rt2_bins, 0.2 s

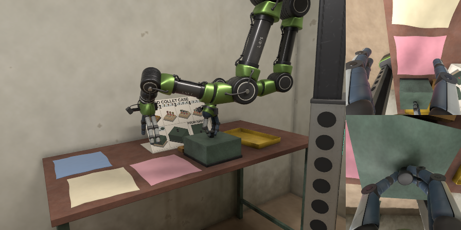R 370 130 123, -2 -5 -100, -20 -98 5, 14, tips 0 -15 144, 12 16 146, -12 17 146. L 467 493 193, 0 0 -100, 85 -53 0, 126, tips 0 75 145, 12 -74 147, -12 -74 147. Base. Camera -179 1237 474, 56 -80 -20, -82 -57 -4

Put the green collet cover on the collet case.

0 128 128 127 128 128 128 218 128 116 132 128 138 131 128 141 132 128 128 128 128 128 128 0 128 128 128 128 128 128 128 128 128 128 128 128
